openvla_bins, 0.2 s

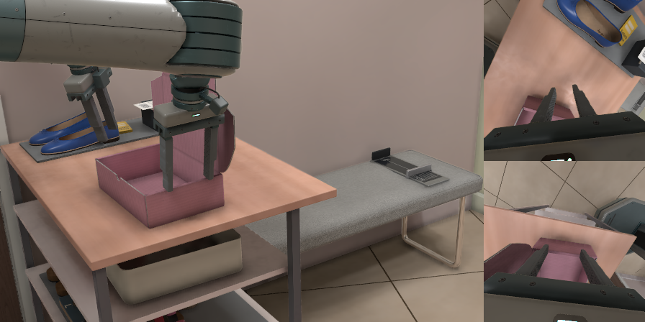R -107 34 1317, -5 86 51, -84 24 -49, 81. L -325 -74 1592, 19 82 54, 31 -57 76, 42. Base. Camera 1331, -5 -93 -36

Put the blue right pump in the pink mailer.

128 134 131 128 128 128 162 117 123 147 121 100 120 85 128 128 128
